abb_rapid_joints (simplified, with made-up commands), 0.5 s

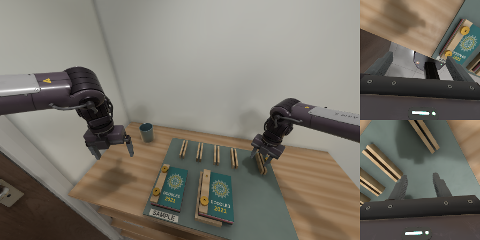R joints 119 63 -134 89 -72 14 -14, 487 -428 133, 0 1 -100, -80 -60 -1, 52. L joints 133 37 -126 104 -74 30 151, 481 198 264, 0 0 -100, 0 -100 0, 110. Torso joints 831. Base. Camera 143 -10 659, 80 -9 -60, -11 -99 0
T_ROB_R: MoveAbsJ [118.9,62.6,-133.6,88.7,-72.4,13.5,-13.5], v10, fine, tool0;
T_ROB_R: g_MoveTo 51.7;
T_ROB_L: MoveAbsJ [133.1,36.9,-126.3,104.4,-74.3,30.1,150.8], v10, fine, tool0;
T_ROB_L: g_MoveTo 110.0;
Set_torso [831.1];
Set_base [0.0,0.0,0.0];

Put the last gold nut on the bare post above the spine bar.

T_ROB_R: MoveAbsJ [103.4,53.9,-130.5,55.9,-69.0,23.1,-46.4], v300, fine, tool0;
T_ROB_L: MoveAbsJ [133.3,36.9,-126.3,104.3,-74.4,30.3,150.7], v10, fine, tool0;
Set_torso [829.5];
Set_base [-0.2,-0.1,0.0];
